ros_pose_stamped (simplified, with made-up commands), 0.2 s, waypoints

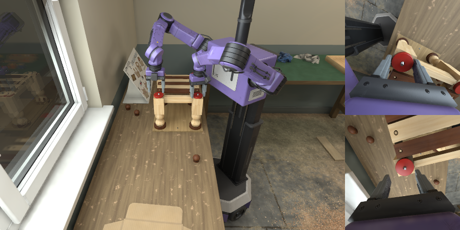R 447 -173 280, 0 0 -100, -83 56 0, 66. L 243 -66 244, 0 1 -100, 96 -27 0, 59. Base. Camera 893 802 897, -39 -70 -60, -87 49 0
right_pose: {position: {x: 0.4473, y: -0.1732, z: 0.2802}, orientation: {x: 0.468, y: -0.884, z: -0.001, w: 0.001}}
right_gripper: {position: 0.0661}
left_pose: {position: {x: 0.2426, y: -0.0656, z: 0.2442}, orientation: {x: -0.797, y: -0.604, z: -0.006, w: 0.005}}
left_gripper: {position: 0.0591}
base: {forward: 0.0000, left: 0.0000, turn_left: 0.000}

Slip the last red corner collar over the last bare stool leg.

right_pose: {position: {x: 0.4475, y: -0.1733, z: 0.2810}, orientation: {x: 0.468, y: -0.884, z: -0.001, w: 0.001}}
left_pose: {position: {x: 0.2426, y: -0.0655, z: 0.2441}, orientation: {x: -0.797, y: -0.604, z: -0.006, w: 0.005}}
left_gripper: {position: 0.0665}
base: {forward: 0.0000, left: 0.0000, turn_left: 0.001}
